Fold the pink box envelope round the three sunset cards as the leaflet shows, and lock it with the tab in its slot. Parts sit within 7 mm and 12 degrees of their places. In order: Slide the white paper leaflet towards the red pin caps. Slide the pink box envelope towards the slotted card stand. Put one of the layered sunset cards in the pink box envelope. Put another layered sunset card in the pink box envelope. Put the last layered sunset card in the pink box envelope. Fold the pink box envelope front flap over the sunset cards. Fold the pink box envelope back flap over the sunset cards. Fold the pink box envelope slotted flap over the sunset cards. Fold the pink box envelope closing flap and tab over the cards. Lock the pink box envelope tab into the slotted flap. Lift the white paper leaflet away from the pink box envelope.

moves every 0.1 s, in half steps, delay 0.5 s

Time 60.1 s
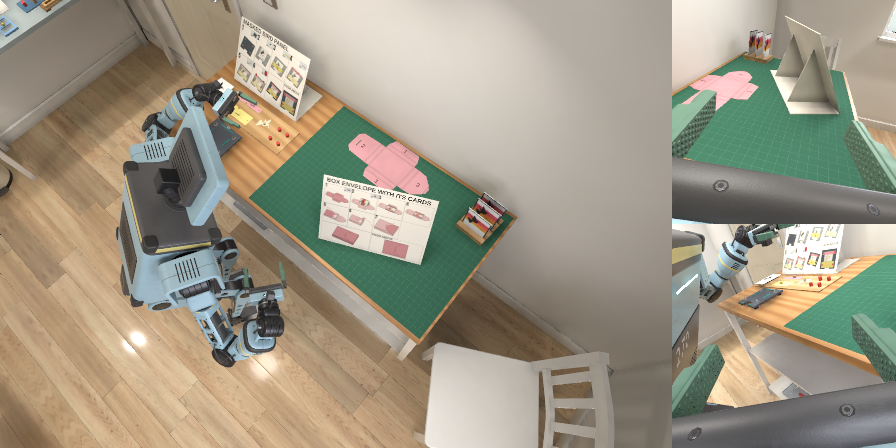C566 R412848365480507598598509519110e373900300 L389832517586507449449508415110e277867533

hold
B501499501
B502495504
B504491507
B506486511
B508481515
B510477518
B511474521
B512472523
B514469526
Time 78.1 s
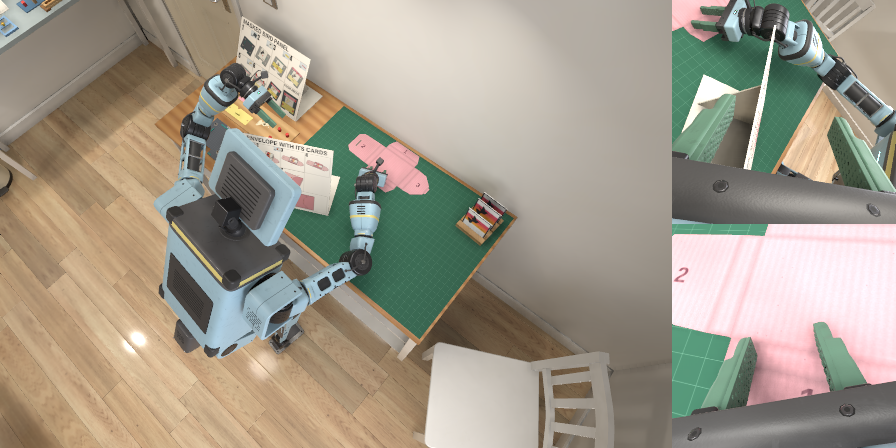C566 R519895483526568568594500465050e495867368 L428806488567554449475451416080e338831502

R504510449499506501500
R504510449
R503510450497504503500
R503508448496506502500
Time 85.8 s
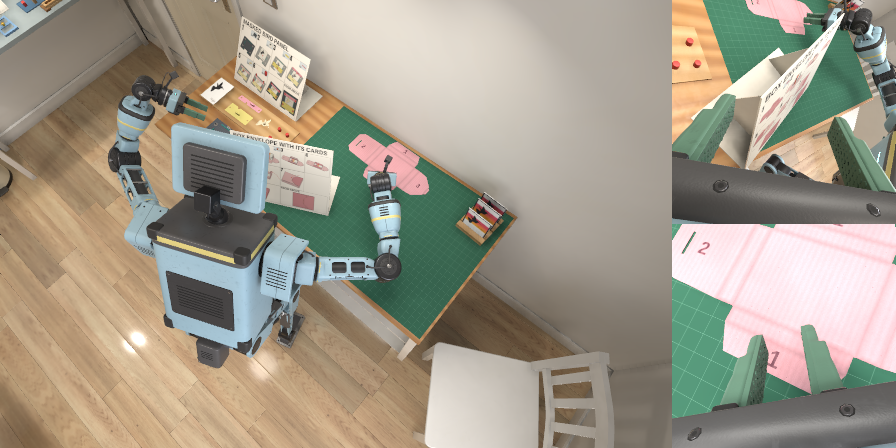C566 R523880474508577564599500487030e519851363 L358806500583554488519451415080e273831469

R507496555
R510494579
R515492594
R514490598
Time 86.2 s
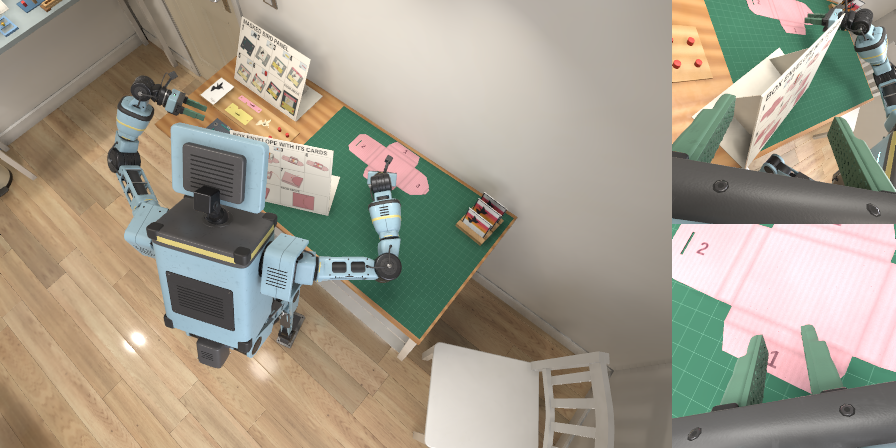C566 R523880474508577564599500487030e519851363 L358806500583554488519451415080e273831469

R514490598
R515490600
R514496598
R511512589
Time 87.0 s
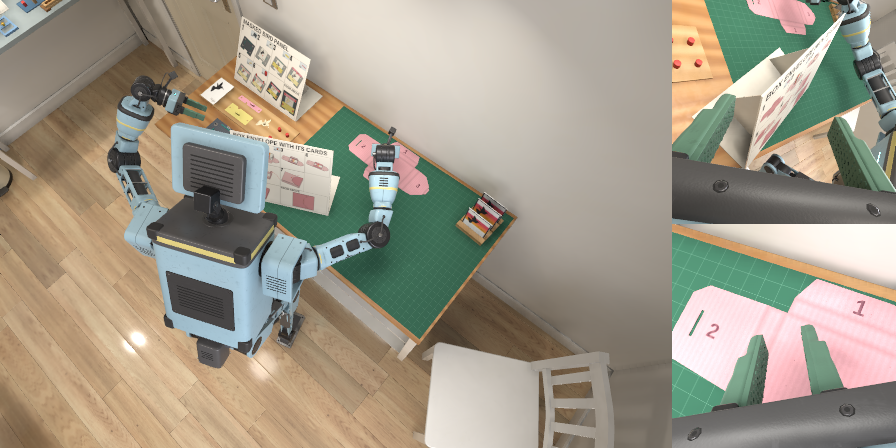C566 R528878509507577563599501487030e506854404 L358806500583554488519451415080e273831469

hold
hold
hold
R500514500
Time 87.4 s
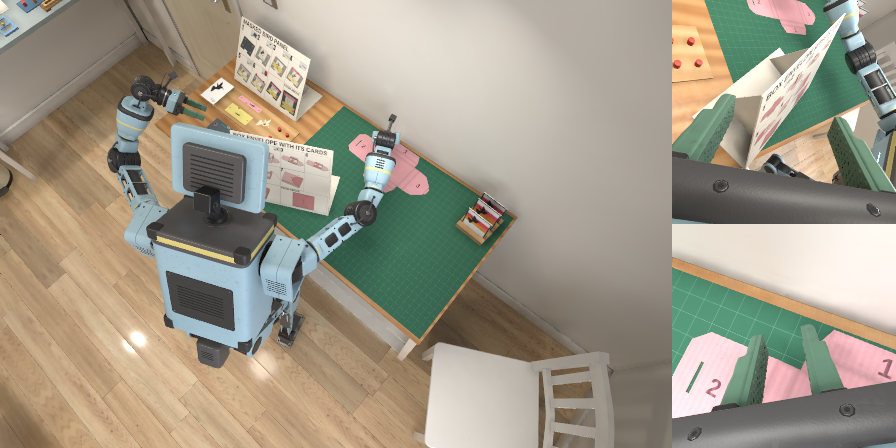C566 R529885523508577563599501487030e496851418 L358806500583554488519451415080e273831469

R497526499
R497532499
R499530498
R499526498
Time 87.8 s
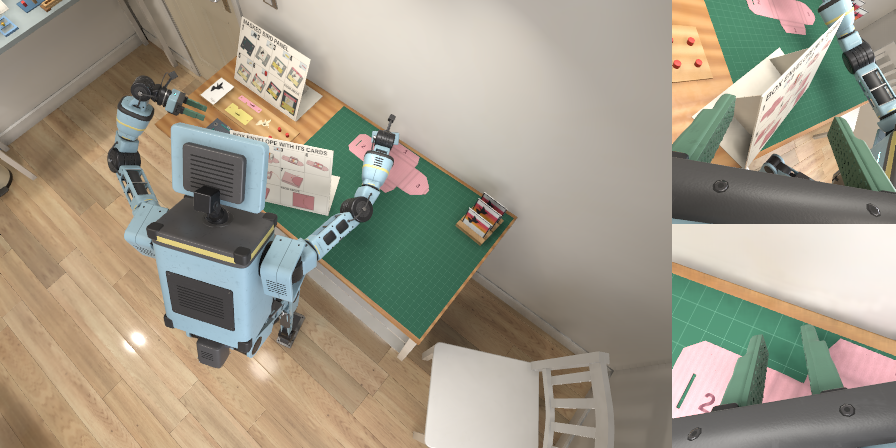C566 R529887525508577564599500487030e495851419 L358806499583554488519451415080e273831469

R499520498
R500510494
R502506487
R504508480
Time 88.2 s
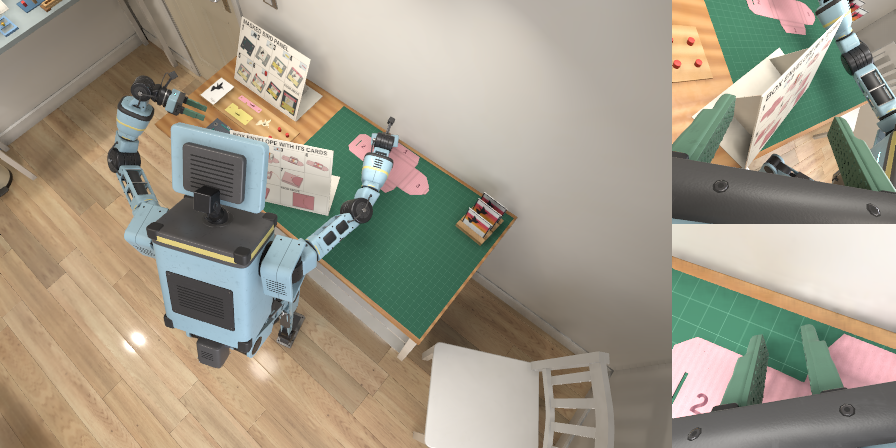C566 R529892525508577564599500487030e495854418 L358806500583554488519451415080e273831469

R507508475
R509508474498502501500
R511508474
R511508474496504499500
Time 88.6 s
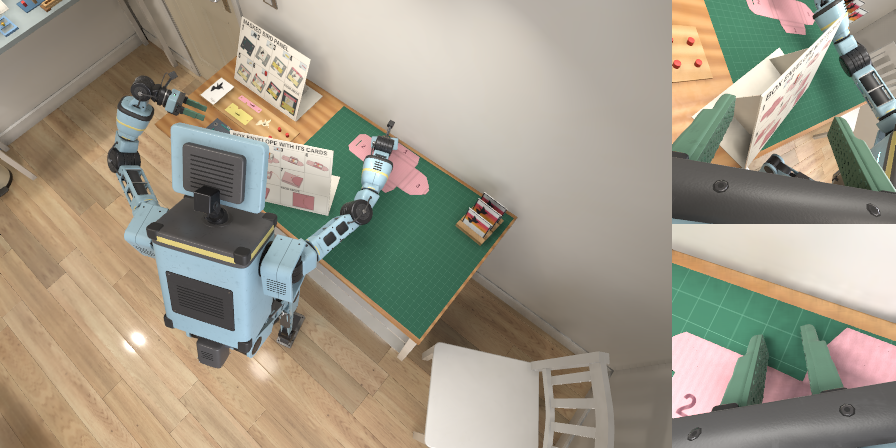C566 R528895524509576564599500487030e496856417 L358806500583554488519451415080e273831469

R513508473
R511508474496504501500
R511508474
R509510474496502501500
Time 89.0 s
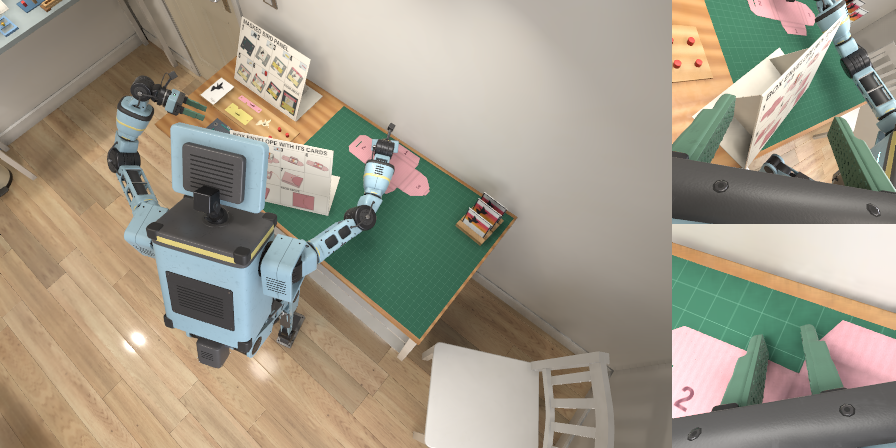C566 R529895520509575565599500486030e500858411 L358806500583554488519451415080e272831468

R509510476496502501500
R509510476496504501500
R509510476
R507510481
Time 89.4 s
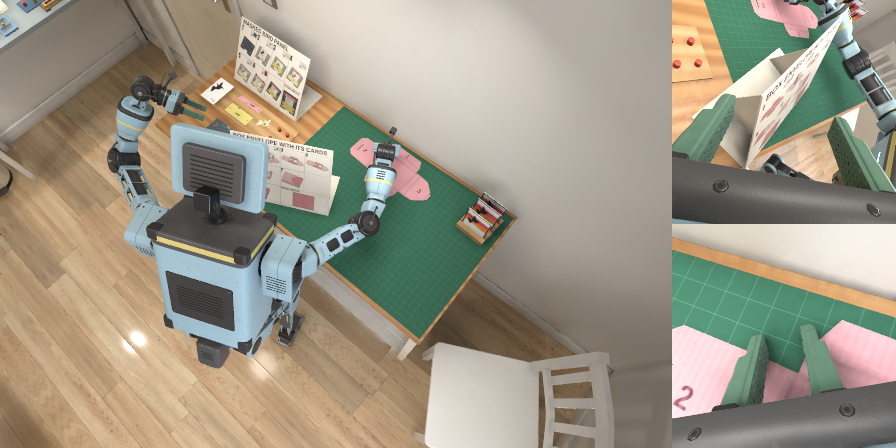C566 R531895515510575565599500484030e503860406 L358806500583554488519451415080e273831469

R507510487
hold
hold
R507510483
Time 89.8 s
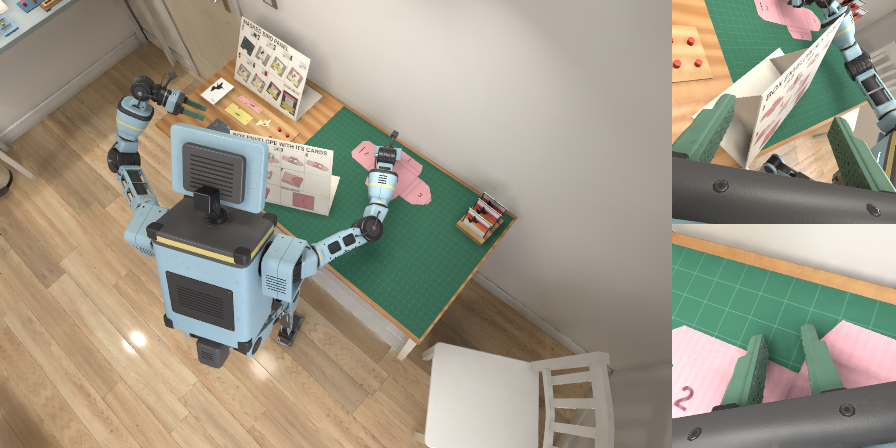C566 R532895511511576565598500483030e505861402 L358806500583554488519451415080e272831468

R511510474496504501500
R513510467
R511510467498504501500
R512510465
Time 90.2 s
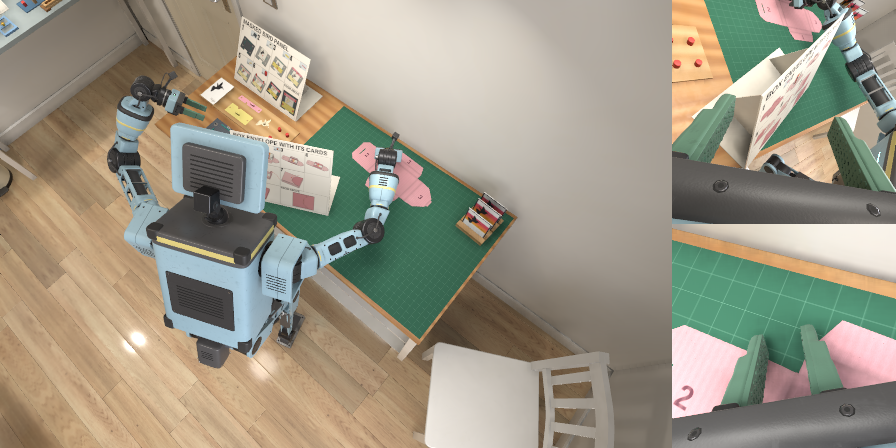C566 R533895510511576564598500483030e506861401 L358806500583554488519451415080e273831469

R512510465496504501500
R512510465496504501500
R511510467498504501500
R510510465496504501500
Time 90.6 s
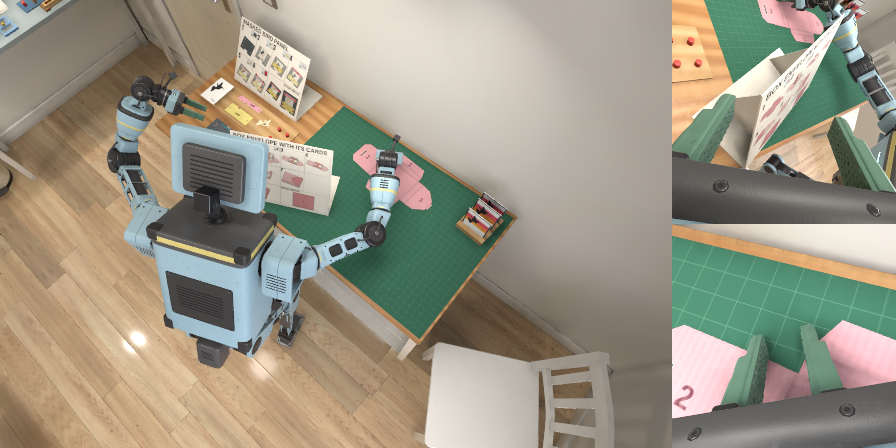C566 R534895506512576564598500481030e508861396 L358806500583554488519451415080e273831469

R511510463494504502500
R511510463496504501500
R510510463494506502500
R508510466
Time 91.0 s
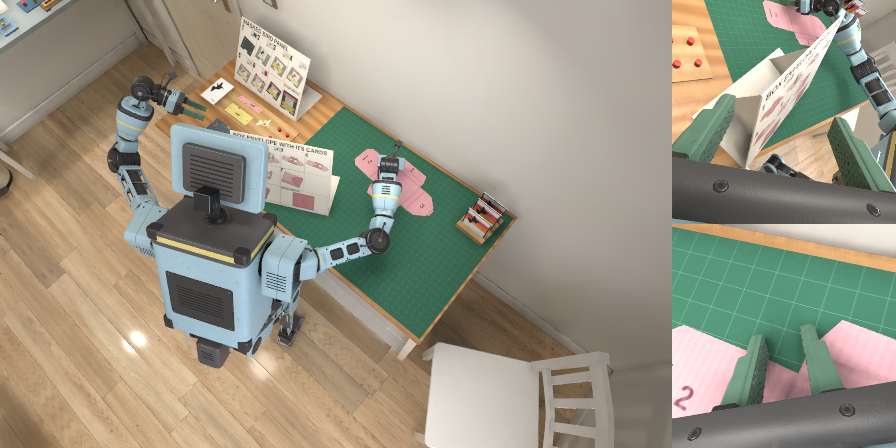C566 R536895499514575564598500479030e511862389 L358806499583554488519451415080e273831469

R508510466496504501500
R510510465
R510510463496504501500
R509512462
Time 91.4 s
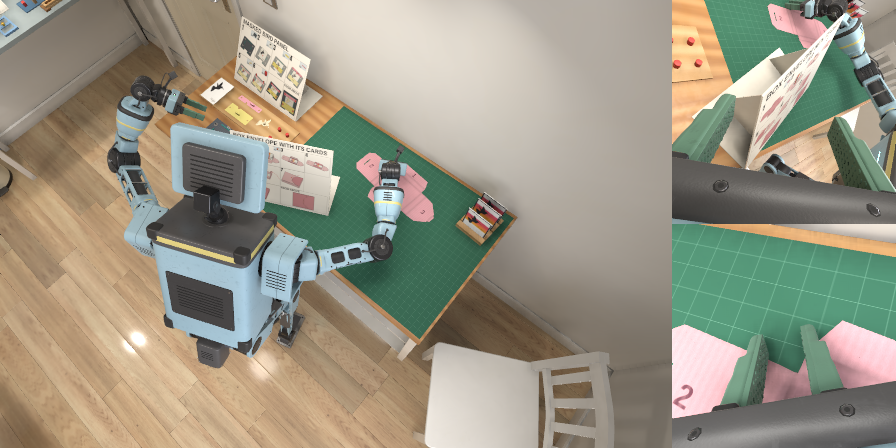C566 R538895492516575564597500477030e514861382 L358806499583554488519451415080e273831469

R510512463494504502500
R510512463494506502500
R508512464
R507512462494504502500
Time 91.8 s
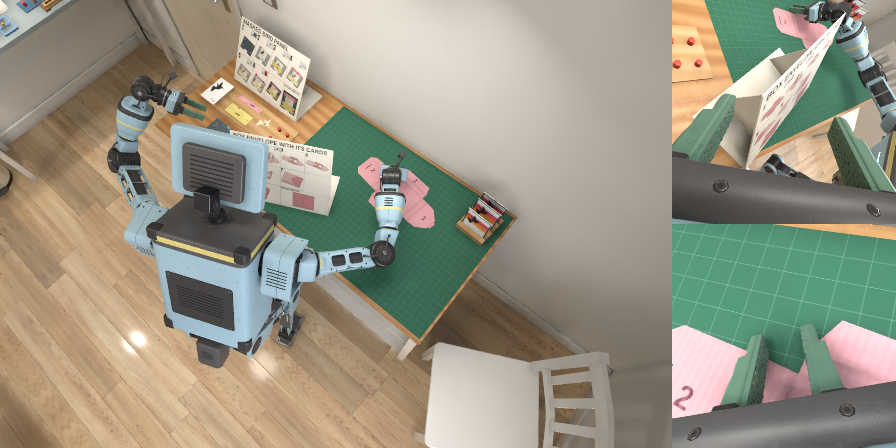C566 R539895487517575564597500475030e516860375 L358806500583554488519451415080e272831469

R507512462494504502500
R507512462494504502500
R508512460494506502500
R508512464
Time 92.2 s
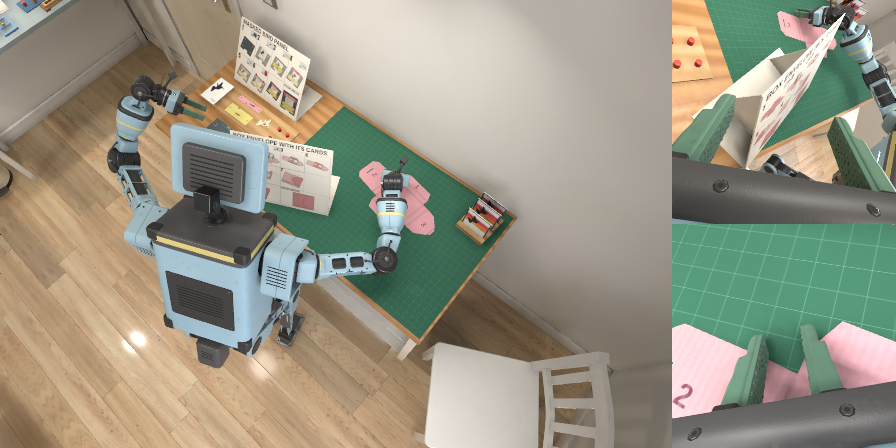C566 R541895480519575564596500472030e517858369 L358806500583554488519451415080e273831469

R508512464494504502500
R508512460494504502500
R508512464494504502500
R505512475
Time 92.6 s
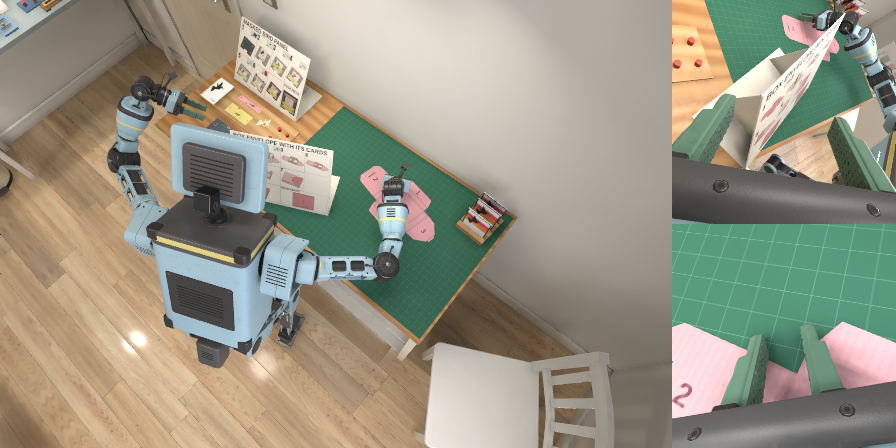C566 R542894473520575563595500470030e518855362 L358806500583554488519451415080e273831469

hold
hold
R503512482497504503500
R504512472
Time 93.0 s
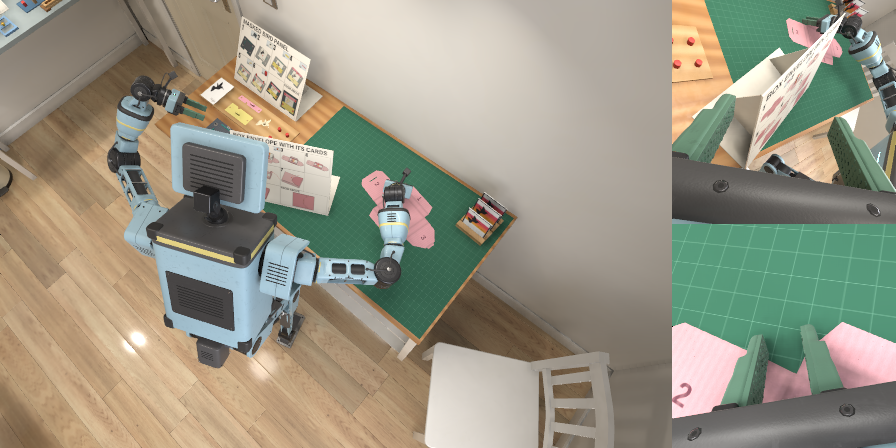C566 R543894467521575563595500468030e519851356 L358806500583554488519451415080e273831469

R505512463494504502500
R505512461494504502500
R504514459494504502500
R504514459494506502500
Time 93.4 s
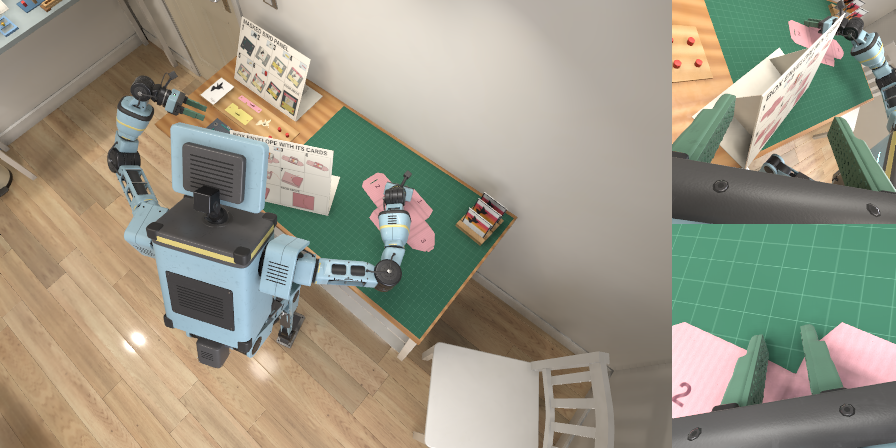C566 R544894465521575562595500468030e519849355 L358806500583554488519451415080e273831469

R504514459
R504514459493506504500
R505514456493506504500
R505514456
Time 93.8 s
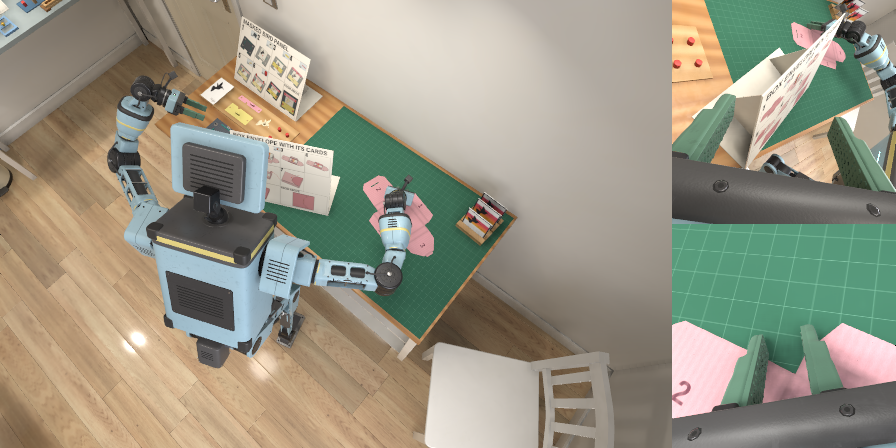C566 R544894460523575563594500466030e520843349 L358806500583554488519451415080e273831469

R504514459494506502500
R502514460
R503514457493506504500
R503514455
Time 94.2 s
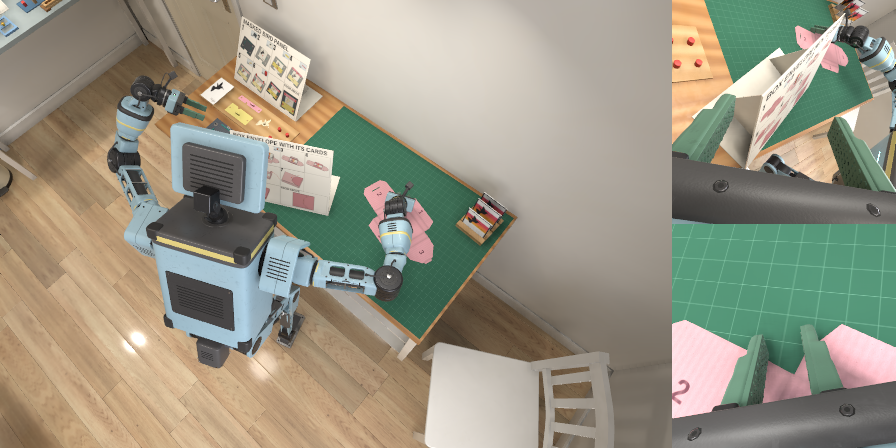C566 R545894453524575562593500463030e519836344 L358806500583554488519451415080e273831469

R501514458495506504500
R501514458
R501514458496504501500
R501514458494506502500
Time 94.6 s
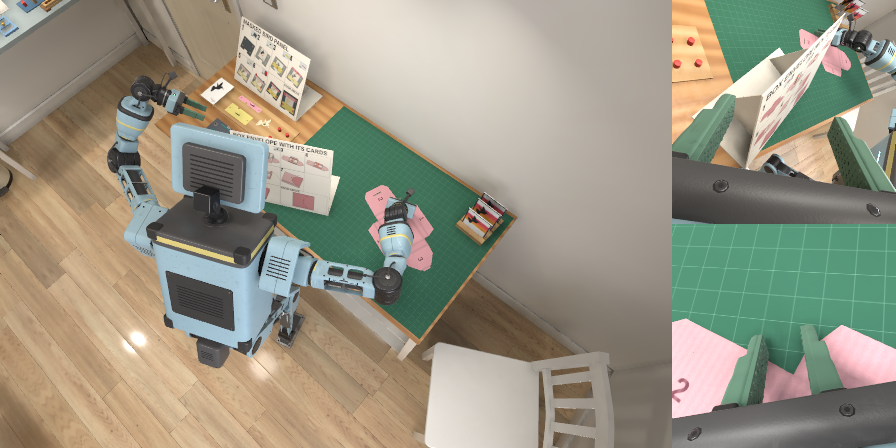C566 R546894446526574562592500462030e518828340 L358806500583554488519451415080e273831469

R502514460
R502514460497504503500
R501514458499504503500
R501514456499506503500
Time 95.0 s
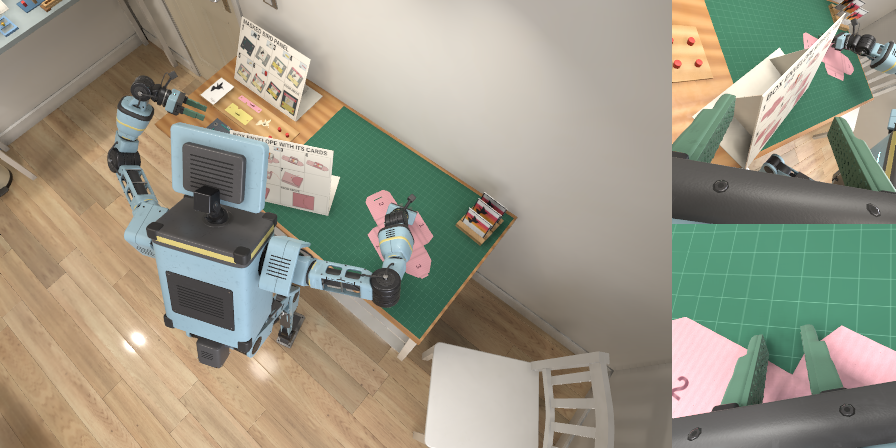C566 R547894439527575560591500459030e516820336 L358806500583554488519451415080e273831469

R501514456
R500514460493506504500
R499514471
hold
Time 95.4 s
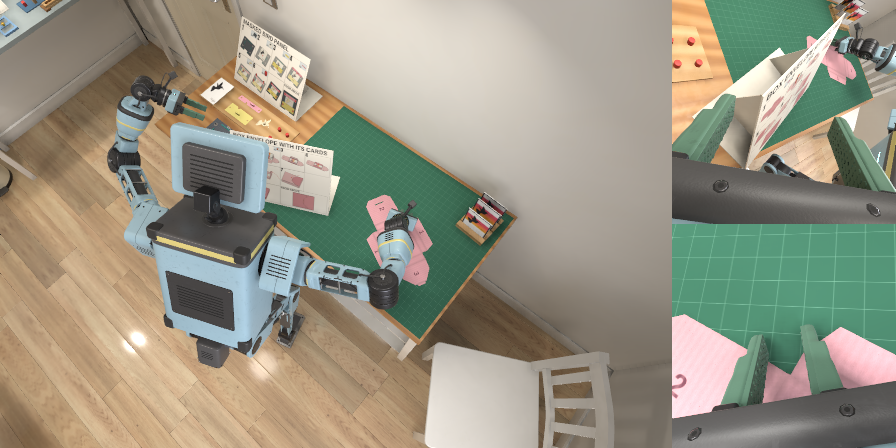C566 R547894432528576559590500457030e514814334 L358806500583554488519451415080e273831469

hold
hold
R496490495496502501500
R491468499498500501495
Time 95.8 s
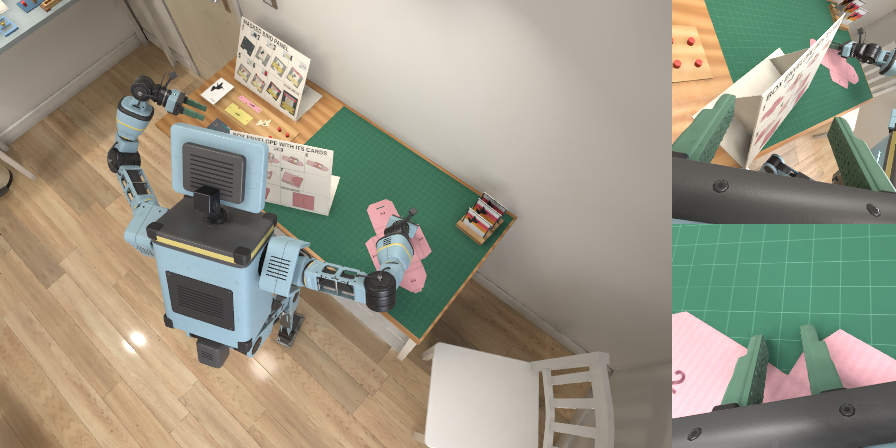C566 R547894426530575559589500455030e512810331 L358806500583554488519451415080e273831469

R468456499498492501500
R443464491492486502490
R420478479489482504500
R405488471487478504492e469450489
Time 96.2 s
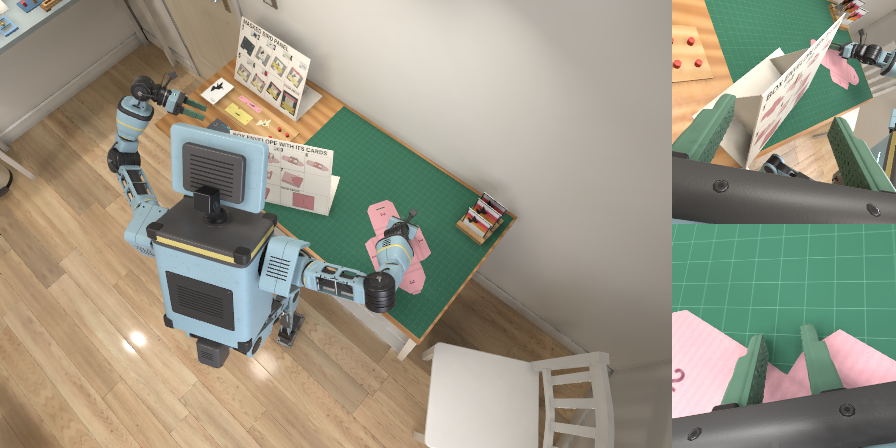C566 R547893425530576558589500455030e512810331 L358806500583554488519451415080e273832469

R399494467485476507500e469454489
R399496467485476507494e468456493
R409502470487478504500e476466497
R423512476489482504500e487482500
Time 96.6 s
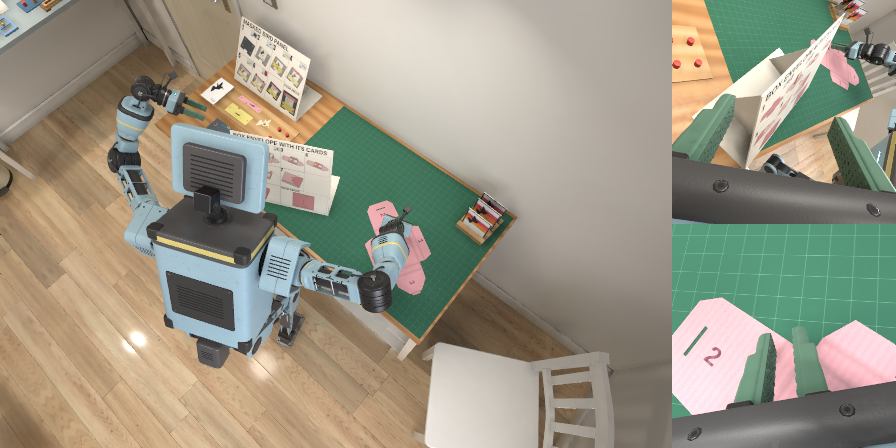C566 R536885423524579557593499463016e507799329 L358806500583554488519451415080e273831469

R453532485493490504500
R484546495499496503500
R499544498
R503532497
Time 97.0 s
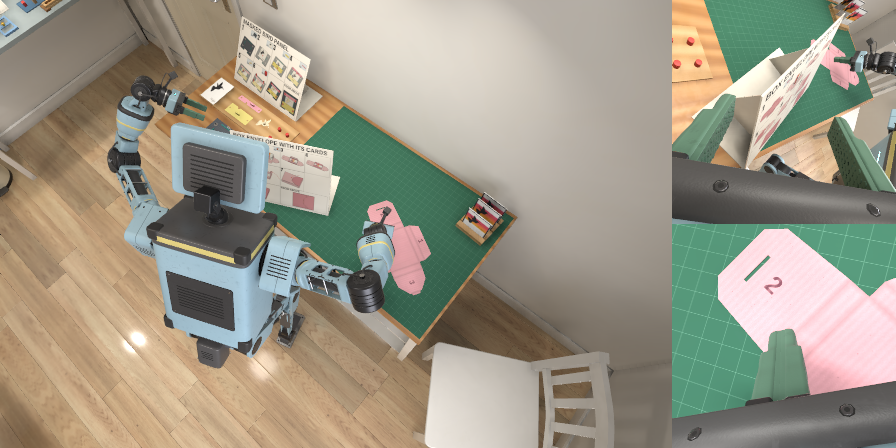C566 R514884416511585552598499480000e500790327 L358806500583554488519451415080e273831469

R504520492
R505510488
R511508482
R515508474
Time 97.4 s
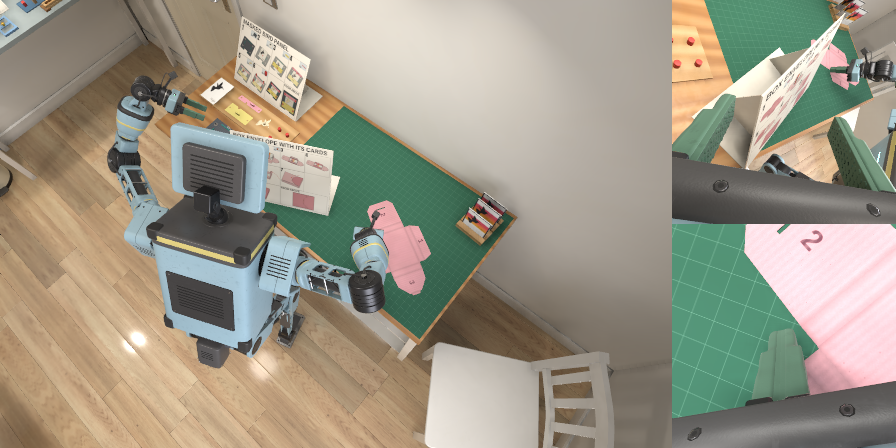C566 R509892414508586550599500485000e503795327 L358806500583554488519451415080e273831469

R516510472496502499500
R516510472
R518510471
R518510471
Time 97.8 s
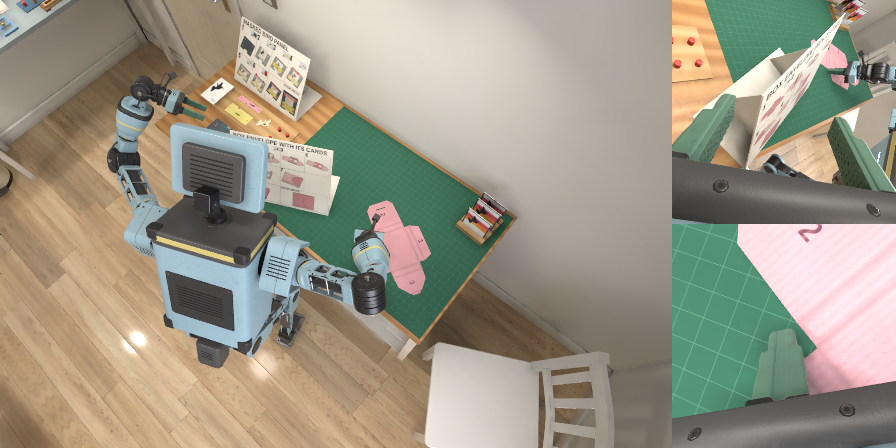C566 R509894413507586551599501485000e504796327 L358806500583554488519451415080e272831468

R518510469
R520510469
R520510469
R520510471
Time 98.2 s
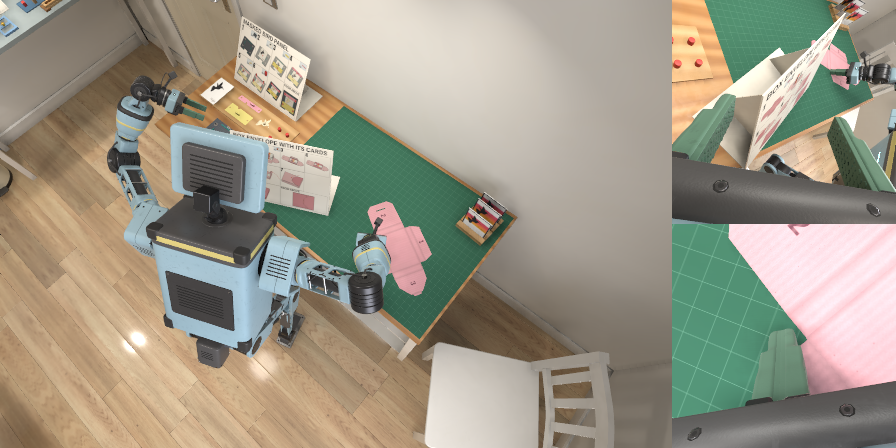C566 R511894409507585551599501485000e501792327 L358806500583554488519451415080e272831468

R522510470
R522510470
hold
R514510483
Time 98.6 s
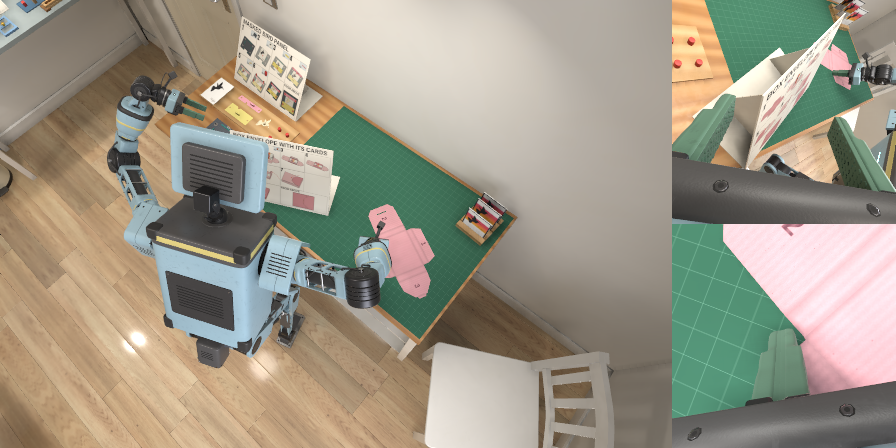C566 R513894405507586551599501485000e499786330 L358806500583554488519451415080e273831469

hold
hold
R507494496496502499500
R501476504500500500500
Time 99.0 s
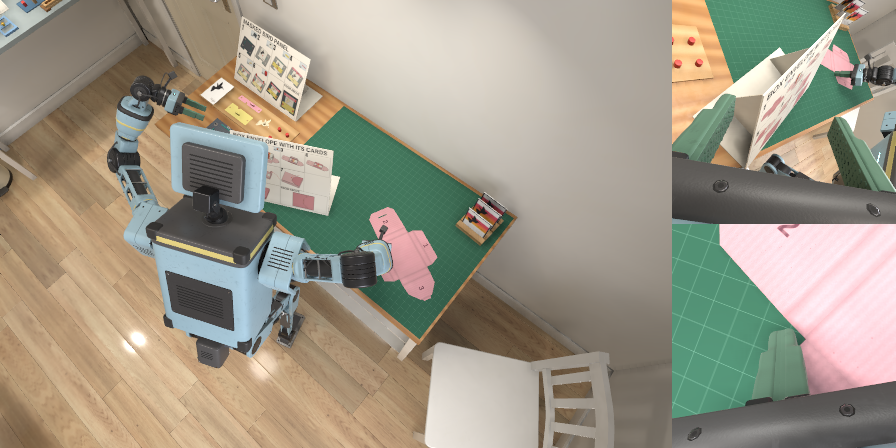C566 R515894402506585552599501486000e497779340 L357807500583554488519451415080e272831469

R497454516506496498500
R497444516508494498500e456454539
R502442514508492500500e461466502
R508440512511490501500e469486455
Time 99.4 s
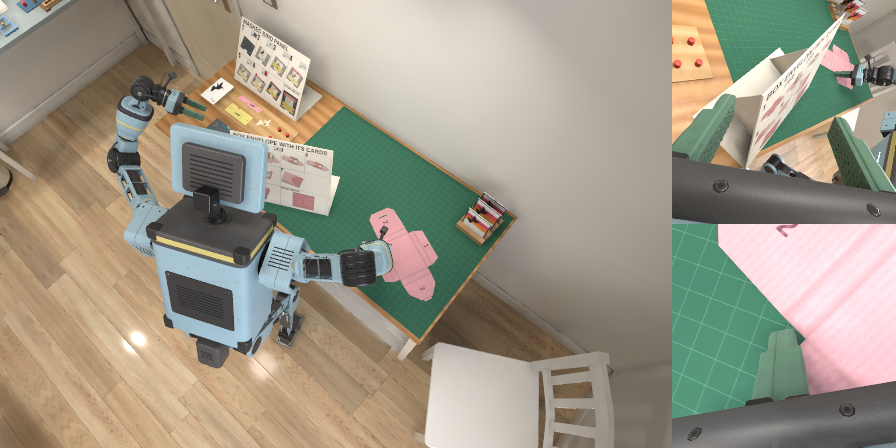C566 R516894401507586551599501485000e496777342 L358806500583554488519451415080e273831469

R512438511513490500500e475500426
R512436511512490498500e477510421
R512434513512488498500e479514427
R512440511510490499500e482514443
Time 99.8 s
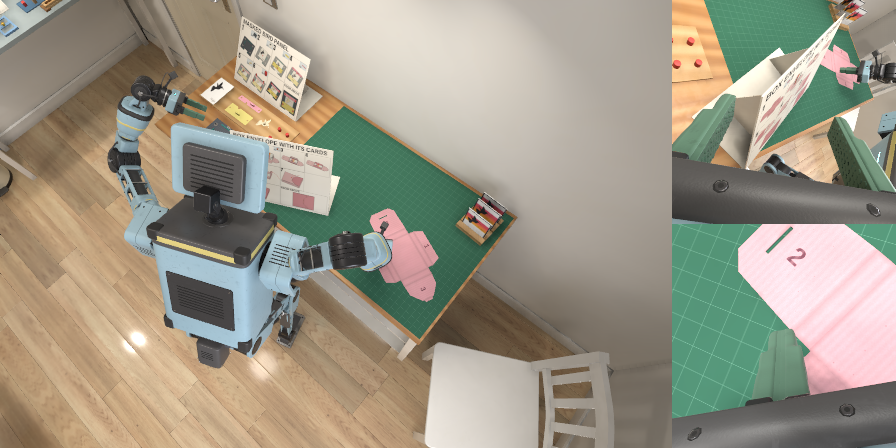C566 R515883404505583556599501489000e488768348 L358806500583554488519451415080e273831469

R509452510508492500500e487512460
R506470506506494498500e493508477
R503488503e499504490
R500498500e501500497
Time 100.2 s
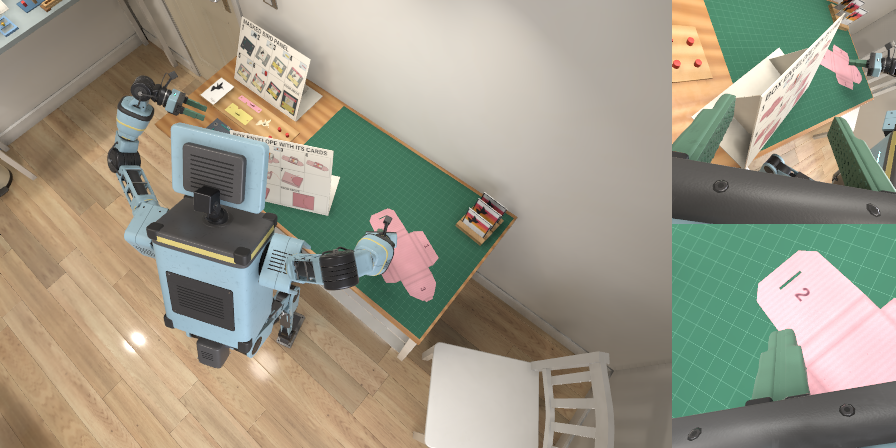C566 R518868407501577564600501498000e482769332 L358806499583554488519451415080e273831469

hold
hold
hold
R500498500 L500498500
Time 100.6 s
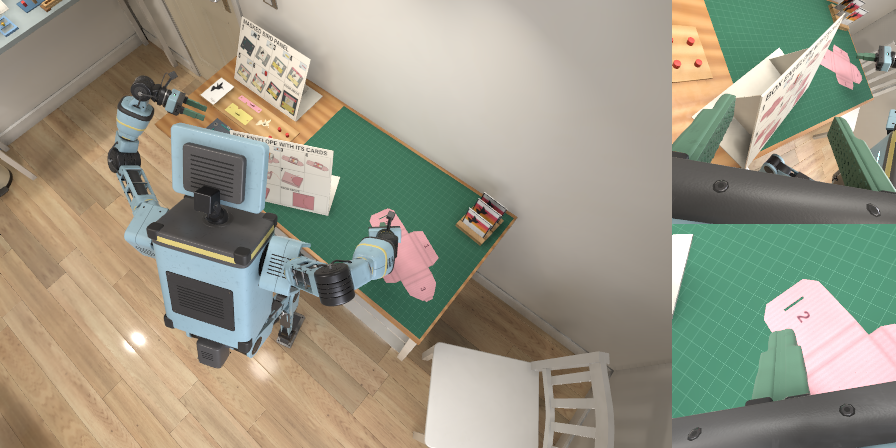C566 R520861408499575567600500502000e480771327 L358806500583554488519451415080e273831469

R500486500e499490498 L499486498e510498505
R500472500e499476496 L499470498e518492509
R500464500502500499500e501466497 L500464500e519482507
R500472500e503468501 L500474500e514484504
R500488500498500501500e503482503 L503488501e512496505
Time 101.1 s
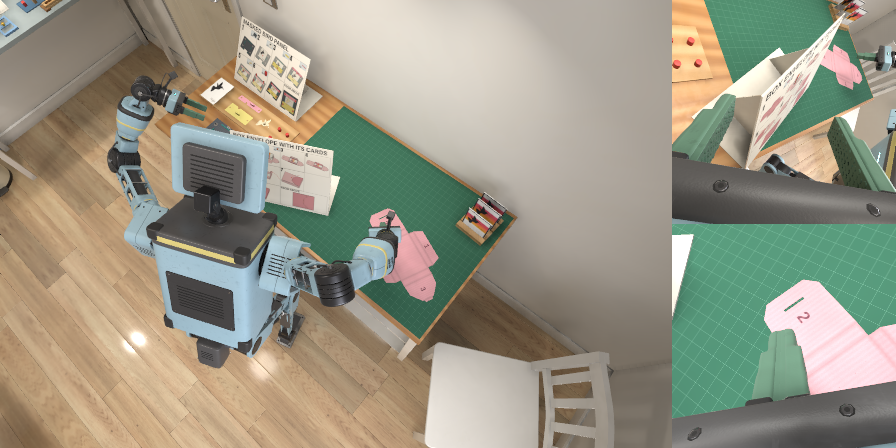C566 R520861408499574567600500502000e480771326 L358806500583554488519451415080e273831469

Re501496504 L501502504
hold
hold
hold
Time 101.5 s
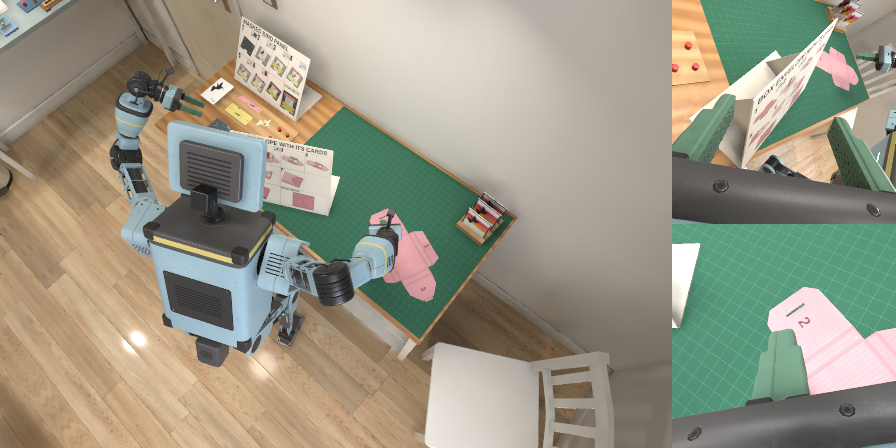C566 R520854408499574567600500502000e480764326 L358799499584554488519452415080e276828470

hold
B499498498
B498494494
B496489489
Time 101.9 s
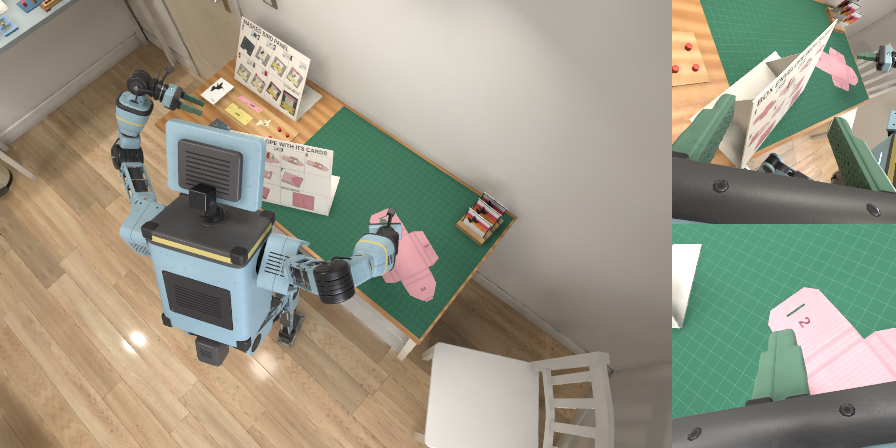C566 R519854408499575567600500502000e480764327 L358799500583554488519451415080e277829470

B494484484
B493480479
B491476475
B489473472
B488470469
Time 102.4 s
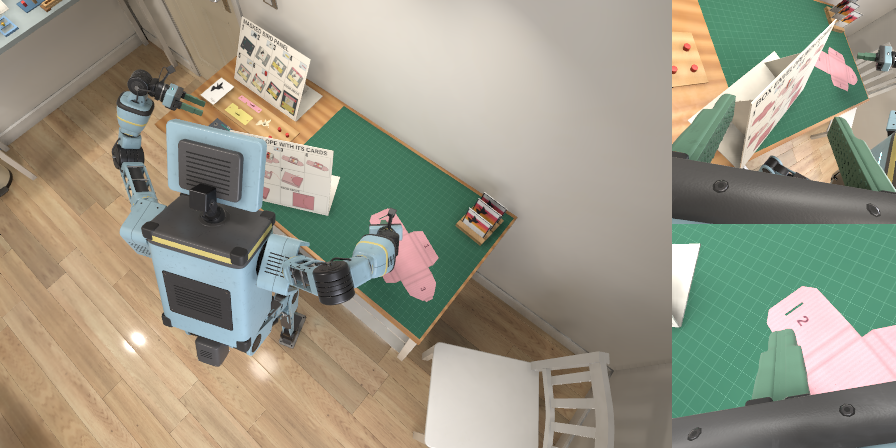C566 R521854406500575567600500501000e482764323 L361800499583554487518451415080e281829470

B487467466
B487465464
B486465463
B486464462
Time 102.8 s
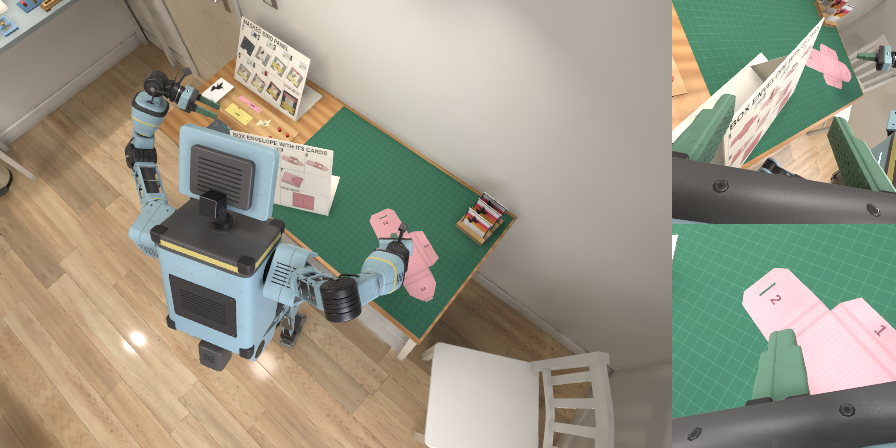C566 R532854389504575566600500494000e487764308 L378799493582554481512451413080e298829470

B486464463
B486465464
L500500500 B487467465
B488469468
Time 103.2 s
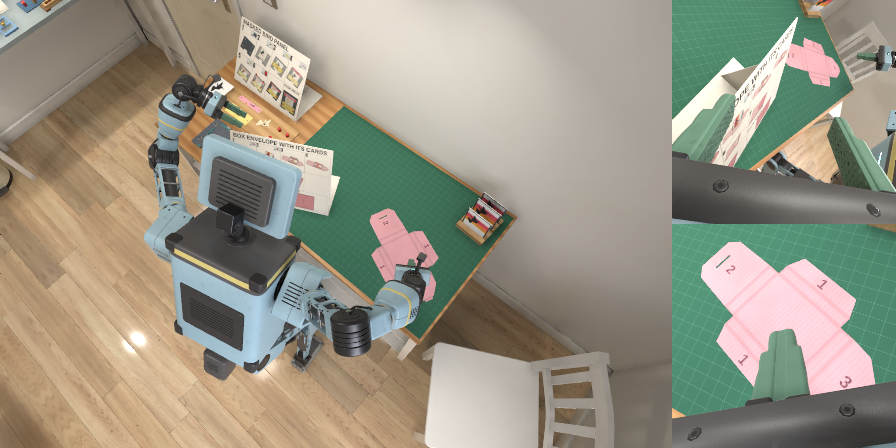C566 R546854362511574566599500483000e493764285 L404799481580554473503451413080e323829467

B489472471
B490475474
B492479477
B494483482
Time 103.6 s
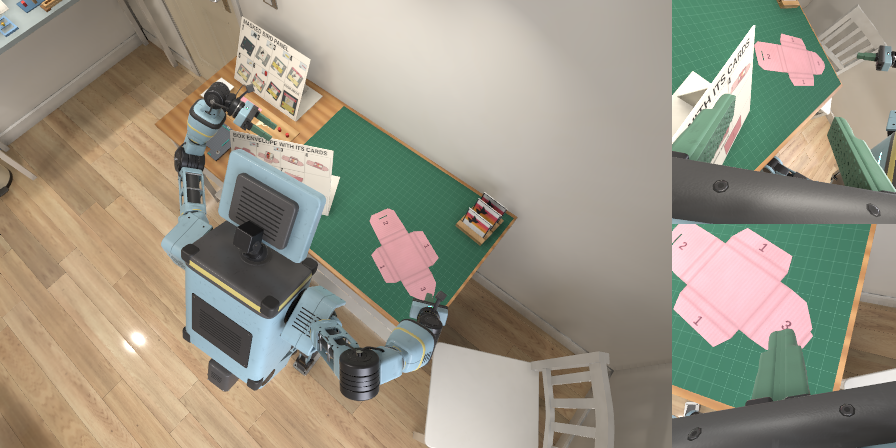C566 R558854331519574564596500472000e497764261 L431799466576554464493451413080e348829461

B496487487
B497492492
hold
B500497497
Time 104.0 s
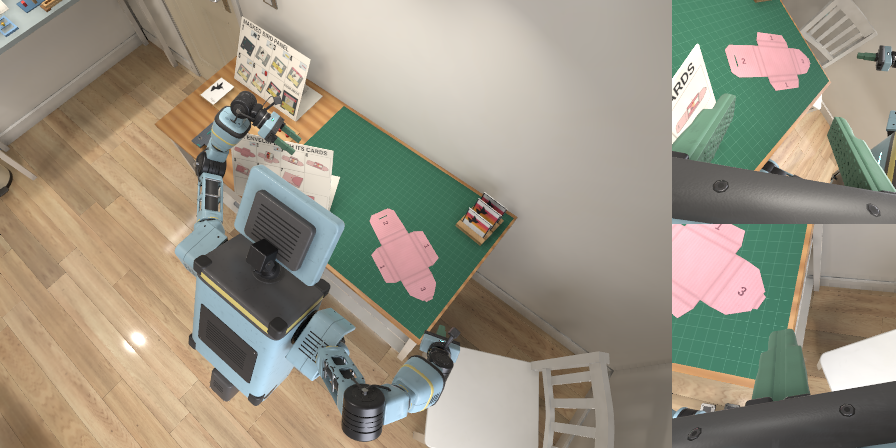C566 R565854306524574562593500464000e498764244 L450799452573554457485451414080e366829455

B502494494
B502488489
B503483484
B503479479
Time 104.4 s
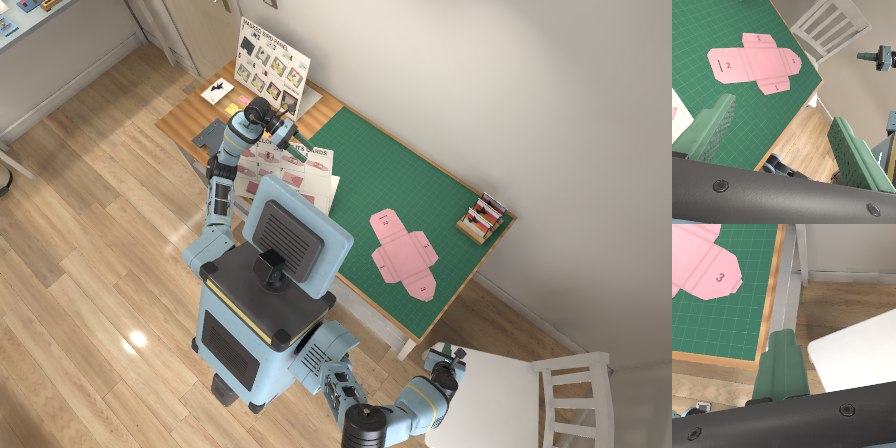C566 R567854296526574561592500461000e498764238 L457799446571554455482451414080e371829453

B504475476
B504471472
B505469470
B505467467
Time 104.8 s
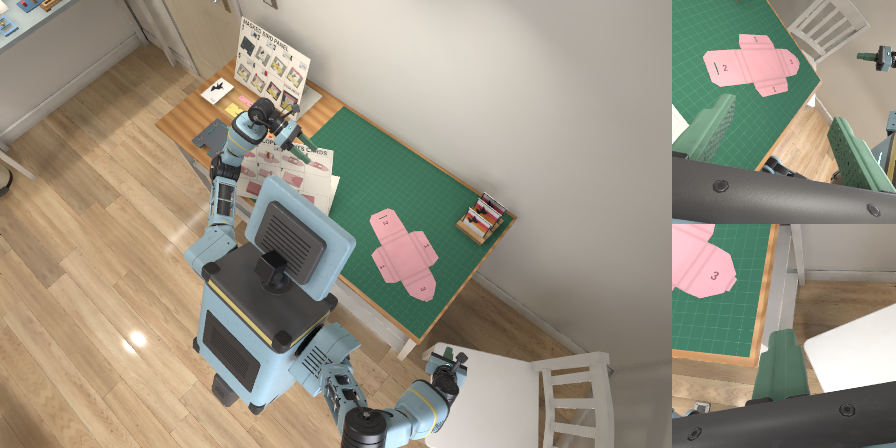C566 R569854291528575560591500458000e499764233 L463799444570554453480451415080e380829452

B505465465
B505464464
B506463464
B506464465
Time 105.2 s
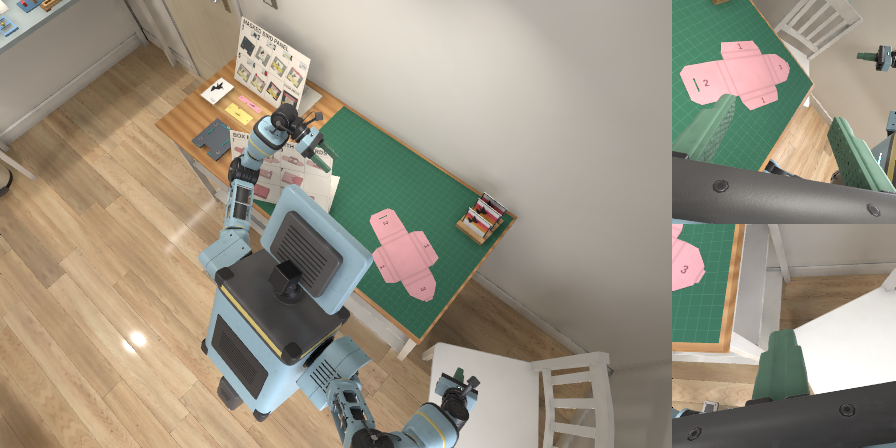C566 R577854272533575558587500451000e502764219 L483799433566554447473451417080e402829447

B505465466
B505466466
B505468468
B504470471
